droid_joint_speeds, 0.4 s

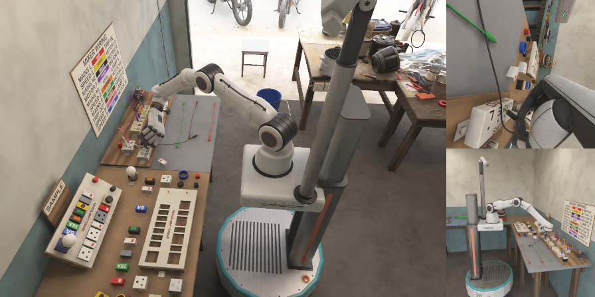R joints 35 68 60 -91 -112 11, 698 -165 75, 64 53 -56, -65 76 -3, 0, tips 24 55 155, 27 73 156, 10 64 89, -15 61 79, -32 60 72. Torso joints 584. Base. Camera 186 869 1132, 7 -70 -71, -100 -9 0

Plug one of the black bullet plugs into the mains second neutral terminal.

[0.05, -0.24, 0.30, -0.04, 0.02, -0.08, 1.00, 0.000, 0.000, 0.000, 0.000, 0.000, 0.000, 0.000, 0.000, 0.000, 0.000, 0.000, 0.000, 0.000, 0.000, 0.000, 0.000, 0.000, 0.000, 0.000]
